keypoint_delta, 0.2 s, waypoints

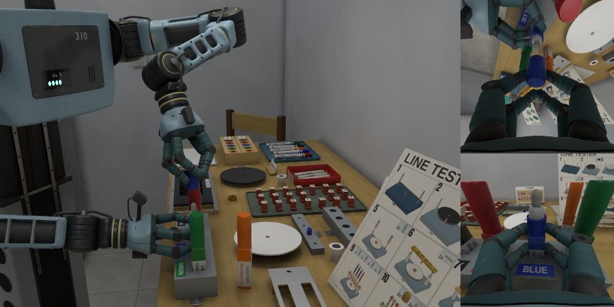R -87 405 769, 98 12 17, 17 0 -99, 19, tips 19 -18 130, 19 17 131, -19 16 130, -19 -18 131. L -72 268 758, 30 86 -41, 81 0 59, 17, tips 19 15 129, 19 -18 130, -19 -5 130, -19 4 130. Base. Camera 487, -1 29 96, 100 2 0

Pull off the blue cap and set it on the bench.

R500500500504500484498500514t500539476i500448448m500450448r500552447 L501495503489501491513501508t500466477i500550455m500544452r500456451 B500500500
